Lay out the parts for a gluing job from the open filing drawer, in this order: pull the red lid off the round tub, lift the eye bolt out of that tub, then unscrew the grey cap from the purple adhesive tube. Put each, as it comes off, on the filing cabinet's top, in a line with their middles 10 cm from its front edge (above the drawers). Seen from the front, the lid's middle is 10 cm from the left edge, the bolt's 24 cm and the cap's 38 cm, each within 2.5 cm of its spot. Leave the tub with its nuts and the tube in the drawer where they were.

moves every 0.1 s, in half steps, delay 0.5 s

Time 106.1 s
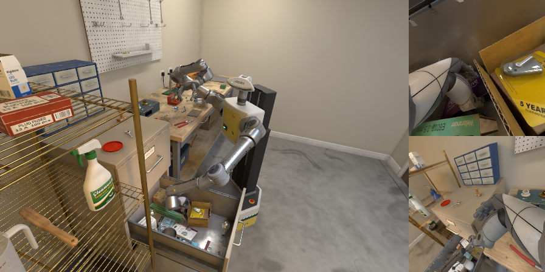C529 R480604551493564424401501510049t513518634i525583636m507584635r489584631e459592652 L488785489524597502485506401041t515475633i524419635m506417635r489413631e533681465

R502500496499506496500 L505496504503498498500t504459483
R502500492500510488500 L505490504507496496500t503459484
R502498484499516479500e504482476 L505480504509492496500t503460484
R504498481498522475500e511468473 L505472504511492498500t503460483
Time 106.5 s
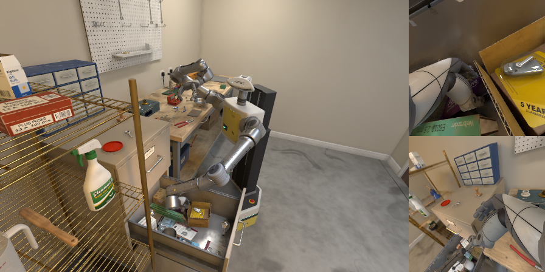C529 R480604551493564424401501510049t513518634i525583636m507584635r489584631e459592652 L488785489524597502485506401040t515474633i524420635m506418635r489414631e533681465

R506498480497524473500e515464476 L504468502501494502500t503460483r500506499
R503500479496524472500e515470476 L501470502488498508500t503460484
R501500480496524472500e510478472 L498472501479496511500t503460484
R501500480498526471500e509480470 L498474501476490511500t503460484
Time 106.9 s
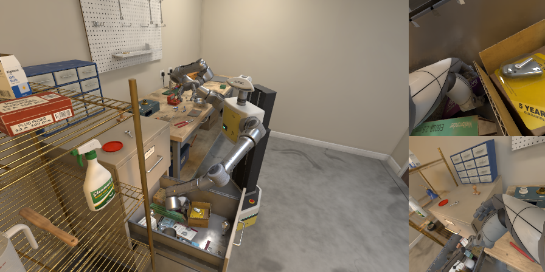C529 R480604550493565424401507515049t513518634i525583636m507584635r489584631e459592649 L488784490526596506487509401039t515474633i524420635m506418636r489414631e533682465

R501500480498524471500e511480473 L502480499480480510500t503460484m500516495
R501500480496524472500e507486474 L504484499485472510500t503460484
R501500480496524472500 L504486499488470508500t502460484
R500500478496524472500 L503484501493472504500t502460484
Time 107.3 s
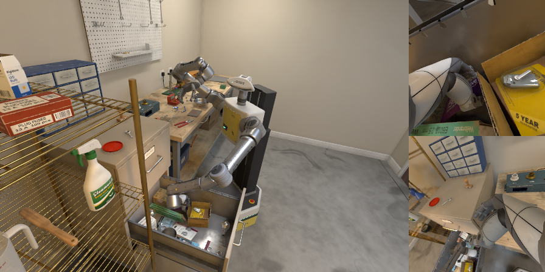C529 R480604545493564424409526531049t513518634i525583636m507584635r489584631e463585644 L489779490524597504491506401039t515474633i524420635m506418636r489414631e536677460

R500500478498524471500e503496472 L500480500503476501500t502460484e513482484
R501500480498524471500e510486479 L500470500509482499500t502460484
R504500481496524472500e506492480 L499462503512488497500t502460484
R502500482496524472500 L498458504513490494500t502460484
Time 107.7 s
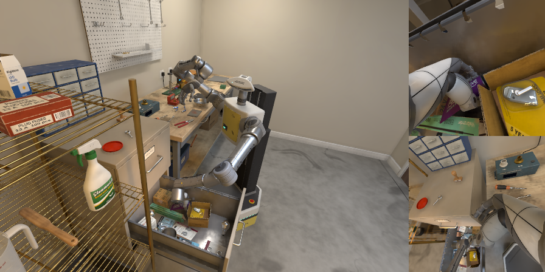C529 R481605541493564424423544545049t513518634i525583636m507584635r489584631e465580639 L489776489518598494506493400039t515474633i524420635m506418636r489414631e540668453

R501500483496524472500 L496452505510492493500t502460484
R499500484496524472500 L495442503506494494500t502460484
R500502486496524472500 L498428501504494495500t502460484
R503502486496524472500 L502420499505492492500t502460484e507454486
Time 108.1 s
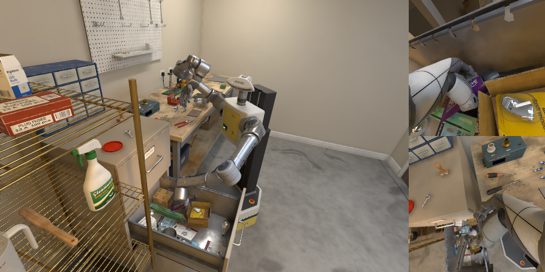C529 R480605536493565424443559556049t513518634i525583636m507584635r489584631e466579633 L489772489519598499521495402039t515474633i524420635m506418636r489414631e543663449

R503502486496524472500 L503408491506486494500t502460484e520446480
R501502487496526472500 L505398485506482494500t502460484e528440477
R502502489496524469500 L509388477507480493500t501460484e539434475
R501504490496524469500 L511386476507478493500t501460484
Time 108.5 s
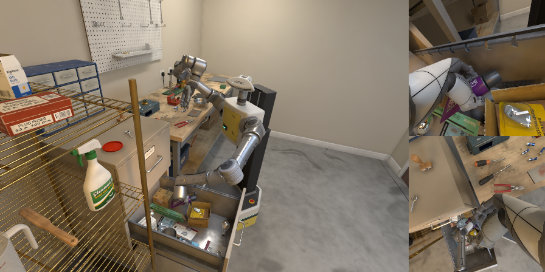C529 R480605532493565424466570563049t513518634i525583636m507584635r489584631e466579628 L488762490523597506526500403039t515474633i524420635m506418636r489414631e545659447

R499502491496524472500 L510384475507476493500t501460484
R499504491496524472500i500501499 L511386476509476492500t501460484r501506499e544442483
R502504492496524472500i500501499 L507388481509476492500t501460484
R500504493496524472500i500501500 L500390488509474492500t501460484i499524494
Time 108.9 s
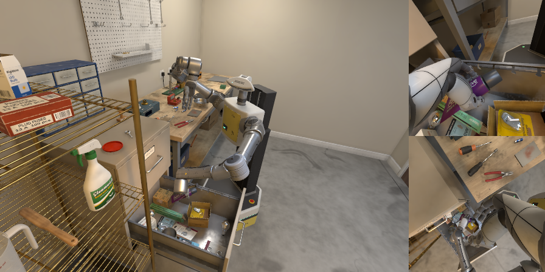C529 R480606528492565424493576565049t513518634i525583636m507584635r489584631e465581623 L489743488526596512536502407039t515474633i524420635m506418636r489414631e550648442

R501504494496524472500 L491392497511470491500t501460484
R501504494496524472500 L487398502512468490500t501460484e526454500
R499506496496524472500 L483400506512466490500t501460484
R499504496495524470500 L481400508510464489500t501460484m500517494
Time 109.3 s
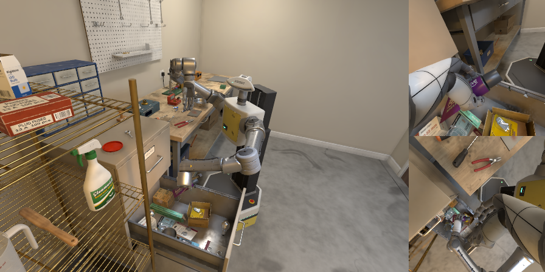C529 R480607526493565424521576562050t513518634i525584635m506584635r489584631e463585621 L491720483528593522551505414039t515474633i524420635m506418636r489414631e561634437

R501504497496524469500 L482400509510464489500t501460484e531470499
R501504497496524472500t500499500r500501500 L482402509512464490500t501460484e531476499
R501506497496524472500 L482400509513464491500t501460484i497523494e525470502
R501504497496524472500 L482400509512464490500t501460484
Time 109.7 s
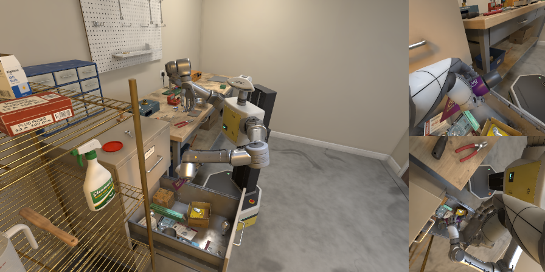C529 R480608524492565424546570555050t513518634i525584635m507584635r489584631e460589621 L489699482528589535569507428038t515474633i526421635m506418636r489414631e569624436

R501504497496524472500 L482400509511466491500t501460484
R501504497496524472500 L483400511511466491500t501460484
R501504497496518476500 L485398514511466491500t501460484e519458511
R502502499498514482500 L487398520511468491500t501460484e516456513
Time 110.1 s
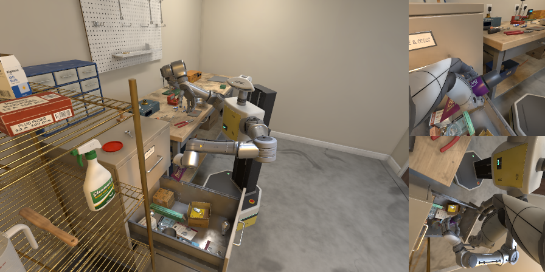C529 R480609522492565424568559543050t513518634i525584635m507584635r489585631e458594622 L485679484524584549585506448038t515474633i526421635m507418635r490414631e576616436

L489396531509472492500t501460484e513454516
L492398539507478493500t501460484e508456516
L494414538505482497500t501460484
L495436529503488498500t501460484
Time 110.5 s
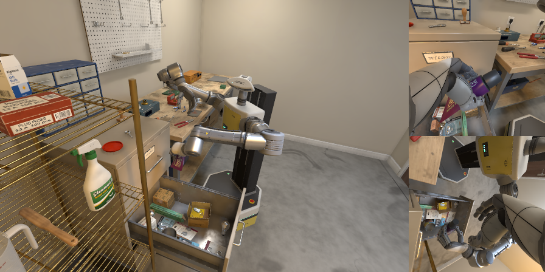C529 R480610521492565424583546531051t513517634i525584635m506584635r489585631e455599624 L481661486517579559595503468038t515474633i525421635m507418635r489414631e582608438

L499466517t501460484
L500486507t501460484
L501498502500500500500t501460484
Lt501460484
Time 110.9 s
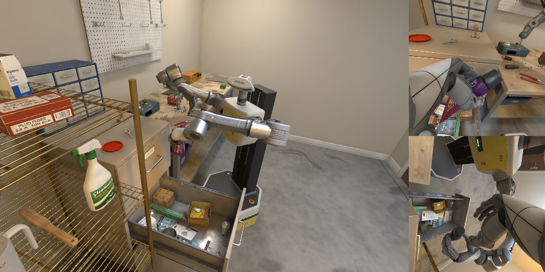C529 R480611521492565424588539525051t513517634i525584635m507584635r489585631e454601625 L478638493509573567599498489038t515474633i525421635m507419635r489414631e586599441

L502496503t500460484
Lt500460484
R501498504 L501496504t500460484
R499500506 L502496506t500460484
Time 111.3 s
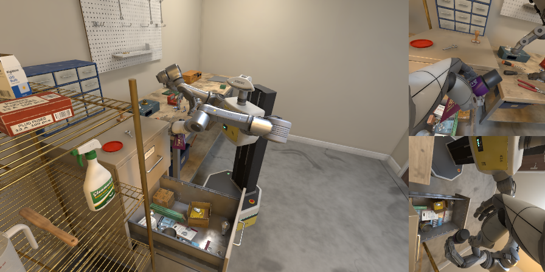C529 R480611520493565424588540525051t513517634i525584635m507584635r489585631e454601625 L478632495507572569600498493038t515474633i525421635m507419635r489414631e586595442

Lt500460484
Lt500461484
Lt500461484
Lt500460484
R499500498499500498500 Lt500460484
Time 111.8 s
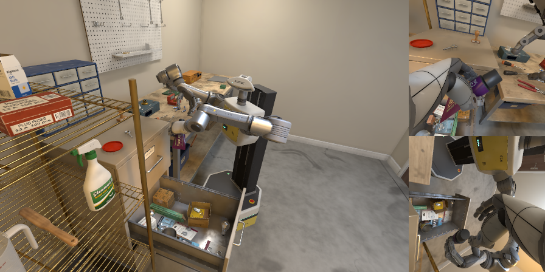C529 R480611521492565424588540525051t513517634i525584635m507584635r489585631e454601625 L478632496507572569600498493038t515474633i525421635m507419635r489414631e586595442

R495506489 Lt500460484
R492516477502498499500 Lt500461484
R489526464503498498500 Lt500461484
R490532459503498498500 Lt500461484
R492530462502498499500 Lt500461484
R496526469 Lt500461484
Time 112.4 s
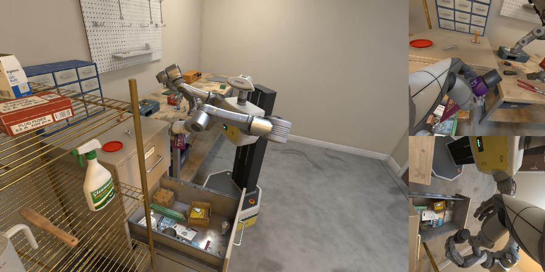C529 R480611521493565424588540525051t513517634i525584635m507584635r489585631e454602625 L478632496507572569600498493038t515474633i525421635m507419635r489414631e586595442

R498524475 Lt500461484
R500520478 Lt500461484
R502514484 Lt500461484
R502508492500500500500 Lt500461484
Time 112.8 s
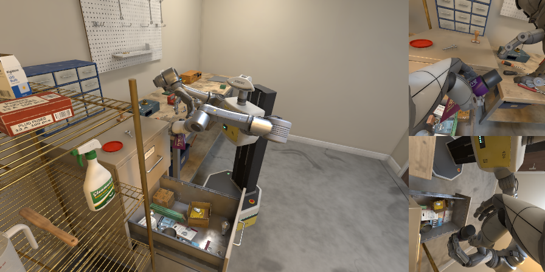C529 R477616514495566425589537527051t513517634i525584635m507584635r489585631e454604618 L478632496507572569600498493038t515474633i525421635m507419635r489414631e586595442

Lt500461484
R501500502 Lt500461484i499522494
Rt500501500i500499500m500499500r500499500 Lt500461484
Rt501504500i500495500m500496500r500495500 Lt500461484
